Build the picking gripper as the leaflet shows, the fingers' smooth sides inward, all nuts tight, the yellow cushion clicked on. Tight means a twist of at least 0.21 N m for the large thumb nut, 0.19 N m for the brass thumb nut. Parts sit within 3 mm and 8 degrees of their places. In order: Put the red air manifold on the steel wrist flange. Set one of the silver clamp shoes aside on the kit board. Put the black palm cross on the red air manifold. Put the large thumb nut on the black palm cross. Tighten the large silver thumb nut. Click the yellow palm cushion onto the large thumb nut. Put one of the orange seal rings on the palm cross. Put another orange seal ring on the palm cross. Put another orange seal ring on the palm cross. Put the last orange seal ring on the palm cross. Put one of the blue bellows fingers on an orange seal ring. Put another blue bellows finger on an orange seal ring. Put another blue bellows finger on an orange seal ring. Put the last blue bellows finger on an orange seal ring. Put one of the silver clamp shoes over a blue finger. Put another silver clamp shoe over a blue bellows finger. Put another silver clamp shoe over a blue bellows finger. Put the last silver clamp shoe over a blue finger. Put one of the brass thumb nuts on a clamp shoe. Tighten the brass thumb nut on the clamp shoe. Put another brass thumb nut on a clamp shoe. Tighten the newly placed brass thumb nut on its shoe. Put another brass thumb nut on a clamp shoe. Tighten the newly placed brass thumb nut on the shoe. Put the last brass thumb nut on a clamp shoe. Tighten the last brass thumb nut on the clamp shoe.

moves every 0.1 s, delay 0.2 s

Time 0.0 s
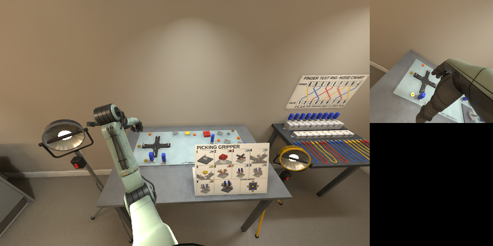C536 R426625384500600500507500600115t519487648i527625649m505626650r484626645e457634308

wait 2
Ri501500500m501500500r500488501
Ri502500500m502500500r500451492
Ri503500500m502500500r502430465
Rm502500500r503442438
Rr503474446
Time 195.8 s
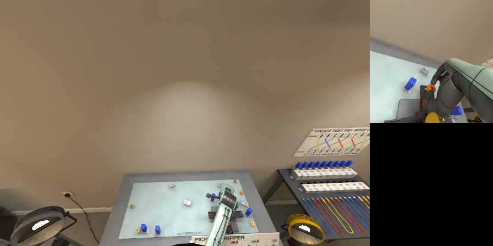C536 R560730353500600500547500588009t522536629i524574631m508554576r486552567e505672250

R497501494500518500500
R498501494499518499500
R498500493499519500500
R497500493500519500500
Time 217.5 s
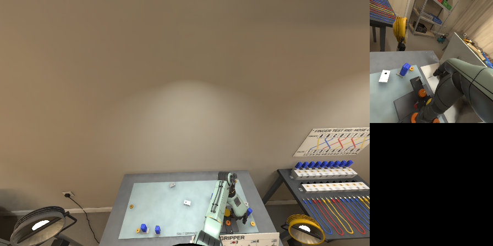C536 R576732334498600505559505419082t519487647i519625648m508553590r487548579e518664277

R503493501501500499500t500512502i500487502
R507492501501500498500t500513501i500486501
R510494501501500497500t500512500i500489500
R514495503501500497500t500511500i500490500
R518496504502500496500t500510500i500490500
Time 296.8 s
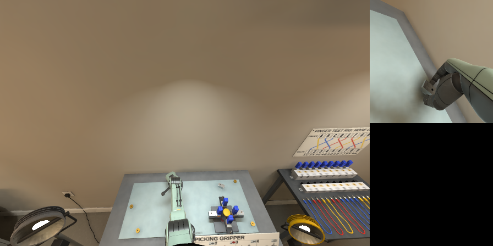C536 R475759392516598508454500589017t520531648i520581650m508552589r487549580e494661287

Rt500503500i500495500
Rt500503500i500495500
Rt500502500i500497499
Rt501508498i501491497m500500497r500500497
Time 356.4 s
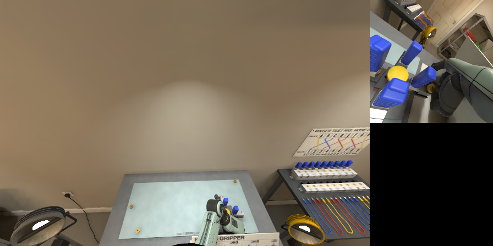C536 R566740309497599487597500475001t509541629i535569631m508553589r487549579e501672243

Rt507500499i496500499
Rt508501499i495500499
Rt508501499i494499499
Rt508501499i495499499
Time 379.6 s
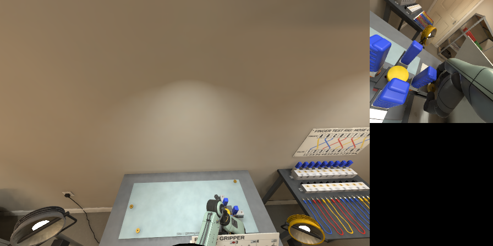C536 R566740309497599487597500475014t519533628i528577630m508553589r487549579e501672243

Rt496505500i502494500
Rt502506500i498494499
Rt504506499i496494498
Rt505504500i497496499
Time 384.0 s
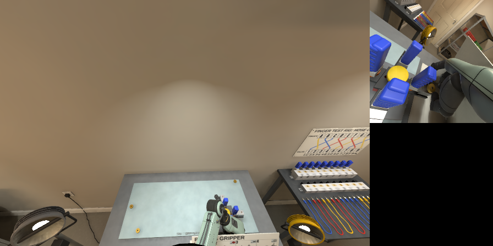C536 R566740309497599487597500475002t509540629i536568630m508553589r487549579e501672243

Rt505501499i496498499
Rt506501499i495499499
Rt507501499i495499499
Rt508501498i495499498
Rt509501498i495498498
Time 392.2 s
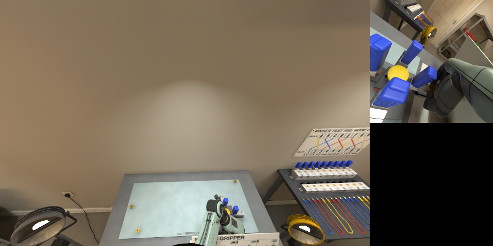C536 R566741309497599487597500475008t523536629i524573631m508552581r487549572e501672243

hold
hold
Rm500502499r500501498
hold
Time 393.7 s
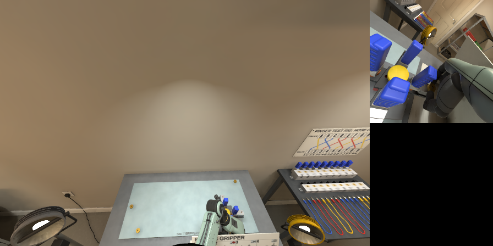C536 R566741309497599487597500475012t522534629i524576631m508554578r487550569e501672243

Rt490505500i508494500m500500502r500500502
Rt497506499i502494499
Rt503508499i497492498m500500501
Rt506509498i495491497m500500501r500500501
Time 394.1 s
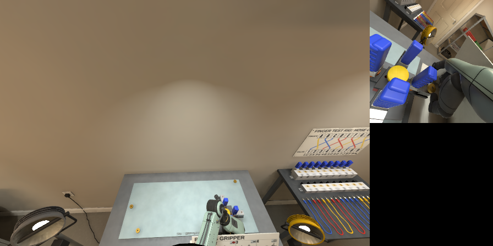C536 R566741309497599487597500475008t509536629i537573631m508554581r487550573e501672243

Rt507506499i496494498
Ri496495498m500500501
Rt507505498i495496498
Rt508505497i495496497
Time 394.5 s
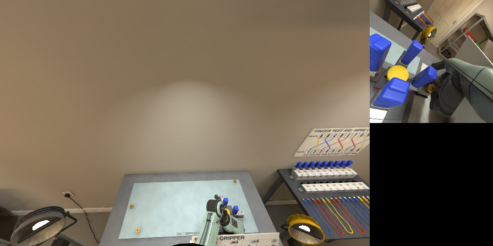C536 R566740309497599487597500475001t510540629i536568630m508554583r487550574e501672243

Rt508505497i494496497r500500501
Rt509505497i495496497m500500501
Rt509506497i495495497
Rt509506497i496494497
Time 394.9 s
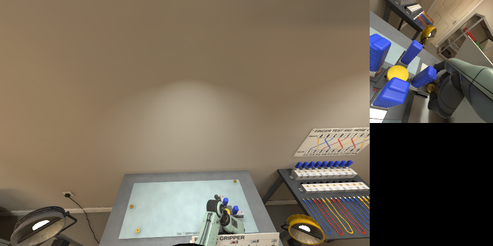C536 R566740309497599487597500475005t514538629i531570631m508554583r487550574e501672243

hold
Rt503499499i498500499
Rt502498499i499503499
Rt501497499i500504499
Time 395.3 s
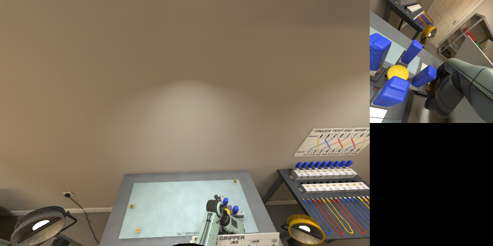C536 R566740309497599487597500475008t521536629i525573631m508554584r487550575e501672243

Rt498498500i504503500
Rt492500500i508500500
Rt487502500i511496500
Rt488504500i510495500
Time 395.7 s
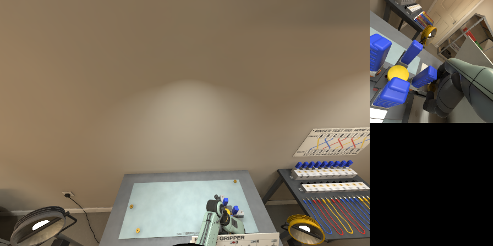C536 R566741309497599487597500475013t522533629i525577631m508554584r487550575e501672243

Rt494505500i505494500
Rt501508499i499493498
Rt505509498i495491497
Rt507507499
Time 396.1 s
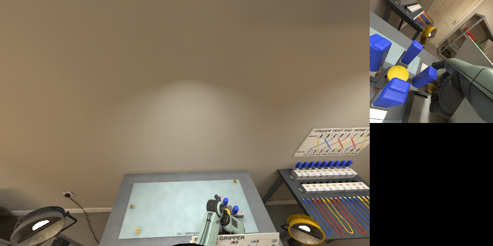C536 R566741309497599487597500475007t508537629i538572631m508554584r487550575e501672243

Ri496495498
Rt507505498
Rt507504497i495496497
Rt508504497i494496497
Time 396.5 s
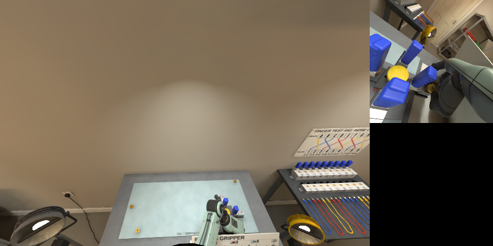C536 R566740309497599487597500475002t511540629i535568630m508554584r487550575e501672243

Rt509505497i494496497
Rt509506497i495495497
Rt509506497i496494497
Rt508506497i497494497
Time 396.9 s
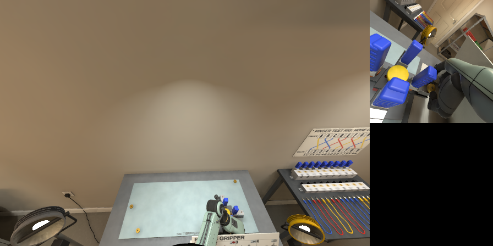C536 R566741309497599487597500475006t515538629i530571631m508554584r487550575e501672243

Rt504499499i497500499
Rt503498499i499502499
Rt502497499i500504499
Rt499498500i502503500
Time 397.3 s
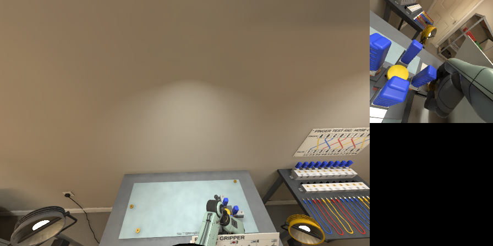C536 R566741309497599487597500475009t521536629i524573631m508554584r487550575e501672243

Rt494500500i506501500
Rt488502500i510497500
Rt487504500i511495500
Rt491505500i507495500
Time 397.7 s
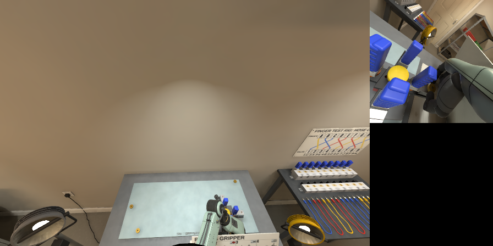C536 R566741309497599487597500475013t521533629i527577631m508554584r487550575e501672243

Rt498506499i501494499
Rt504508499i496492498
Rt506509498i495491497
Rt507506499i496494498
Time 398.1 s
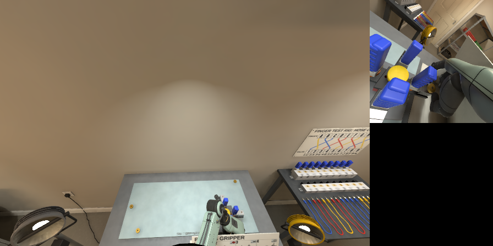C536 R566741309497599487597500475005t508538629i537571631m508554584r487550575e501672243

hold
Rt507504498i495496497
Rt508504498i495496497
Rt509504497i494496496
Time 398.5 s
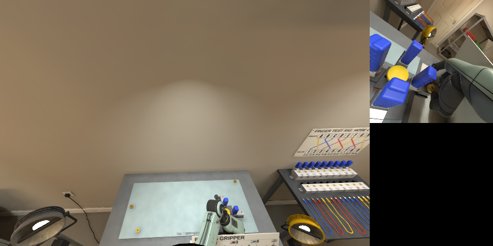C536 R566740309497599487597500475002t511540629i535568631m508554584r487550575e501672243

Rt510505497i495495497
Rt509506497i495495497
Rt508506497i496494497
Rt507506497
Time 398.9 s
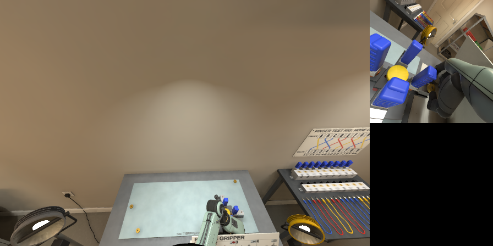C536 R566741309497599487597500475006t516537629i529572631m508554584r487550575e501672243

Rt503499499i499501499
Rt502497499i500504499
Rt500497499i501504499
Rt496499500i504502500
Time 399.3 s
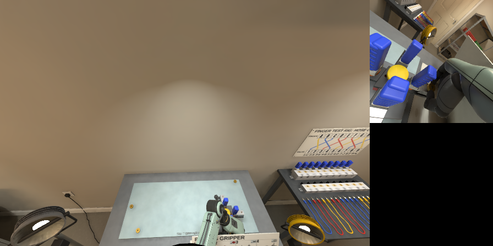C536 R566741309497599487597500475009t522536629i524574631m508554584r487550575e501672243

Rt491501500i509499500
Rt487503500i512496500
Rt489504500i509495500
Rt495505500i503494500
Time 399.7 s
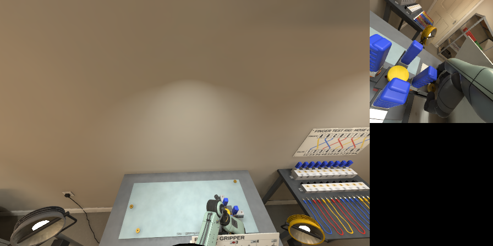C536 R566741309497599487597500475013t518533629i529577631m508554584r487550575e501672243

Rt502508499i498492498
Rt506509498i495491497
Rt507507499
Ri496495498
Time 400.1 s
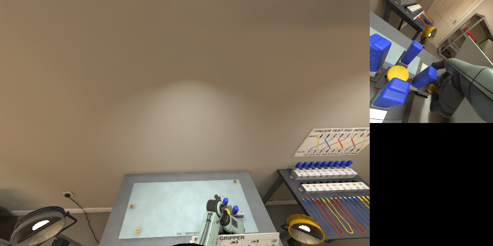C536 R566741309497599487597500475003t509539629i536569630m508554584r487550575e501672243

Rt507505498i496495497
Rt508504497i495496497
Rt509504497i494496497
Rt509505497i494496497
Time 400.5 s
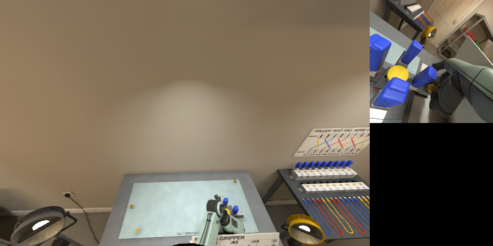C536 R566740309497599487597500475002t511540629i535569631m508554584r487550575e501672243

Rt509505497i495495497
Rt509506497i496494497
Ri497493497
Rt503499500i497500499
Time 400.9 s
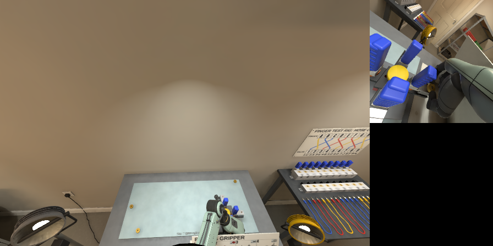C536 R566741309497599487597500475007t517537629i528572631m508554584r487550575e501672243

Rt502498499i499503499
Rt501497499i500504499
Rt499498499i503503499
Rt493500500i507500500
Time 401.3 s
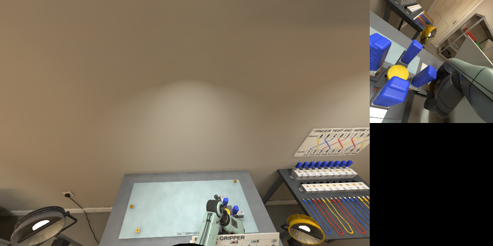C536 R566741309497599487597500475010t521535629i524575631m508554584r487550575e501672243

Rt488502500i511497500
Rt487504500i511495500
Rt493505500i506494500
Rt500507500i500493499
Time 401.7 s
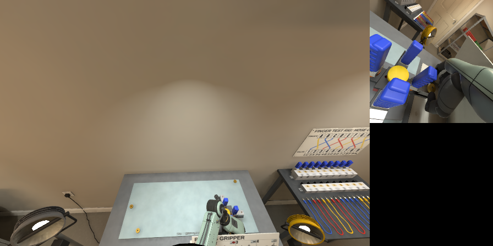C536 R566741309497599487597500475012t515534629i531576631m508554584r487550575e501672243

Rt505509499i496491498
Rt506509498i495492497
Rt507506499
Rt507505498i496495497
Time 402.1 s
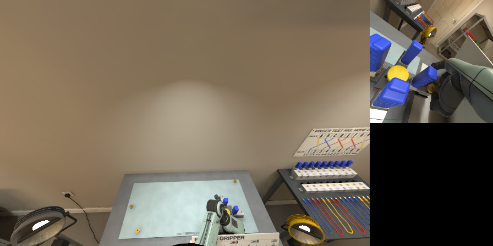C536 R566741309497599487597500475002t509540629i536568630m508554584r487550575e501672243

Rt508504497i495496497
Rt508504497i494496497
Rt509505497i494496497
Rt509505497i495495497
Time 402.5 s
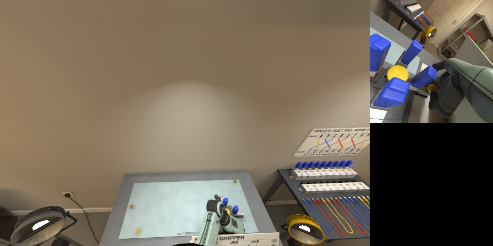C536 R566740309497599487597500475004t513539629i534569631m508554584r487550575e501672243

Rt509506497i495495497
Rt508506497i496494497
hold
Rt503499499i499501499
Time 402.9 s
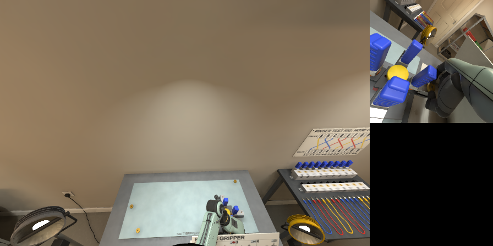C536 R566741309497599487597500475007t519537629i526573631m508554584r487550575e501672243

Rt502497499i500504499
Rt500497499i501504499
Rt495499500i505502500
Rt490501500i510498500
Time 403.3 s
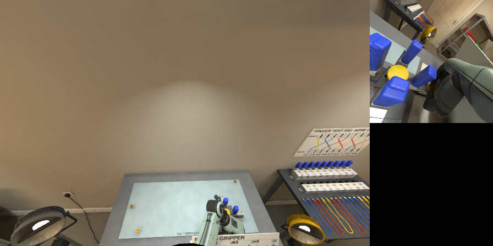C536 R566741309497599487597500475012t523534628i524576631m508554584r487550575e501672243

Rt487503500i512495500
Rt490505500i508494500
Rt497506500i502494499
Rt503508499i497492498
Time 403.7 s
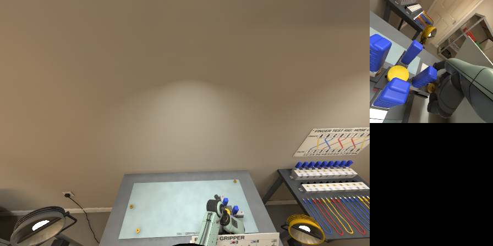C536 R566741309497599487597500475010t511535629i536574631m508554584r487550575e501672243

Rt506509498i495491497
Rt506506499i495494498
Rt506505499
Rt507505498
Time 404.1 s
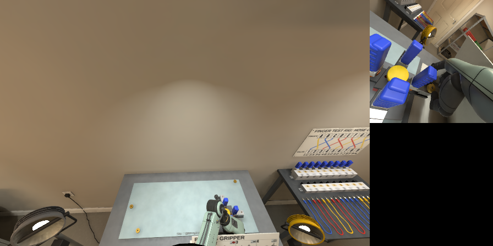C536 R566741309497599487597500475001t510541629i536568630m508554584r487550575e501672243

Rt508504497i495496497
Rt509504497i495496497
Rt509505497i494496497
Rt509506497i495495497
